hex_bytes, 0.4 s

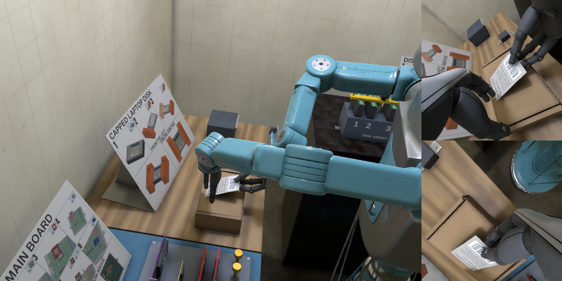R 147 821 906, -89 45 10, 45 89 -7, 0, tips 15 40 124, 21 52 126, 4 53 125. L 57 807 840, 2 98 -17, 7 -17 -98, 56, tips 15 -11 125, 21 -82 125, 4 -82 126. Base. Camera 939, 4 59 80, 100 -7 0

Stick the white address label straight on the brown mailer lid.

8058F286276B7F580FFFF80080080080080080080080080087062E91B800800800695800800800800800800800800800800800800
